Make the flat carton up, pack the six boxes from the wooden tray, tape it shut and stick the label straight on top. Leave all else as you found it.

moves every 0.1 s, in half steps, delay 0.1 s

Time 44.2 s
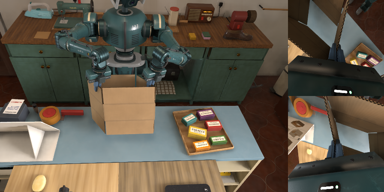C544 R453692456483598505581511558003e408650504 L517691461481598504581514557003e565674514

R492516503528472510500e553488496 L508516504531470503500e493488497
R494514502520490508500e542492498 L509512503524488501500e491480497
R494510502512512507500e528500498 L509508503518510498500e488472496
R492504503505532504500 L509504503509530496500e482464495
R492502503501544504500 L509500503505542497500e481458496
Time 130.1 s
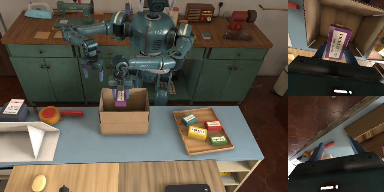C544 R441705493500600500596500472080e396668552 L481703455500600500600500505055e547662486

B509474501
B509475501
B507480500
B504489500
hold
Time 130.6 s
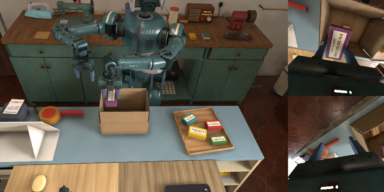C544 R429705492500600500596500472080e386668551 L469704454500600500600500505055e536662485

hold
hold
hold
hold
hold
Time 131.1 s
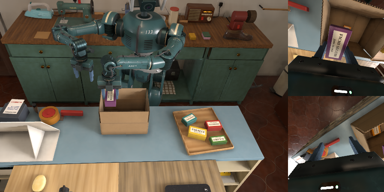C544 R428705492500600500596500472080e385668551 L468703454500600500600500505055e536662485

hold
L501504502
L501514502
L503536501
L504558502
L503578501
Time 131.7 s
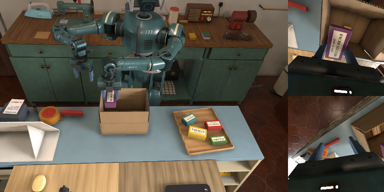C544 R428705492500600500596500472080e385668551 L469709455500600500600500505055e537666484

L500592500
L500600500
L500604500e504550502
L502604499e499544503
L500600500
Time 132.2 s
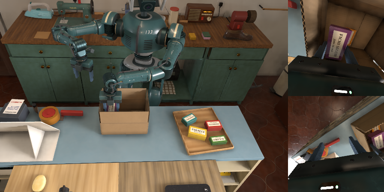C544 R428705492500600500596500472080e385668551 L469734455500600500600500505055e538679484

L500588500
L500574500
L502552499
L501534502
L500518500
